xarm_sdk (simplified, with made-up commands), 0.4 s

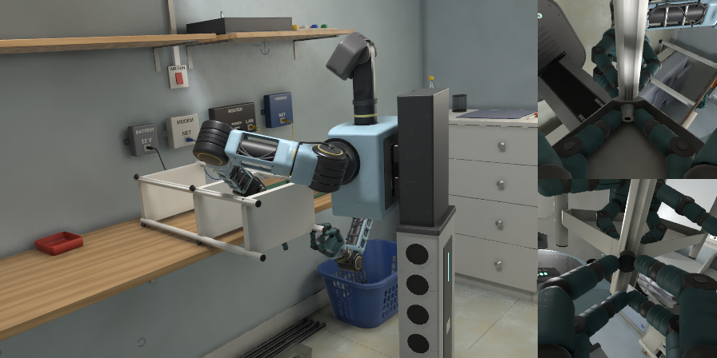R 238 -62 797, 15 71 69, 38 60 -70, 12, tips 18 -14 131, 19 14 130, -19 6 128, -19 -6 128. L 282 -37 835, -54 -55 -63, -17 -66 73, 112, tips 19 92 115, 19 -92 115, -19 -12 130, -19 13 133. Base. Camera -421 1307 1346, 50 -83 -23, -86 -50 -8
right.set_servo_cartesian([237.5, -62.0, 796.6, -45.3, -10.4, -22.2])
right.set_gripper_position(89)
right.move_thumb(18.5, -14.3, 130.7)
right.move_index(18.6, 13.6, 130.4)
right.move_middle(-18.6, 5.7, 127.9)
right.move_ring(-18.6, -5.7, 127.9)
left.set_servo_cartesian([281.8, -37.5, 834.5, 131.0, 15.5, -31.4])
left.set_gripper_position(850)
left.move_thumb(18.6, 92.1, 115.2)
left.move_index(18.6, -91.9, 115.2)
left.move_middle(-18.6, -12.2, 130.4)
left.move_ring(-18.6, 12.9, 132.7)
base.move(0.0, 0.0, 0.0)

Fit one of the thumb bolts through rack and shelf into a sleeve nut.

right.set_servo_cartesian([237.4, -63.0, 795.8, -45.3, -10.3, -22.3])
right.set_gripper_position(126)
right.move_thumb(18.4, -17.8, 130.7)
right.move_index(18.6, 17.0, 130.5)
right.move_middle(-18.6, 8.9, 128.1)
right.move_ring(-18.6, -9.0, 128.0)
left.set_servo_cartesian([281.9, -36.9, 835.0, 131.0, 15.5, -31.5])
left.move_thumb(18.6, 92.1, 114.8)
left.move_index(18.6, -91.4, 115.7)
left.move_middle(-18.6, -4.4, 127.4)
left.move_ring(-18.6, 5.8, 130.1)
base.move(0.0, -0.2, 0.0)
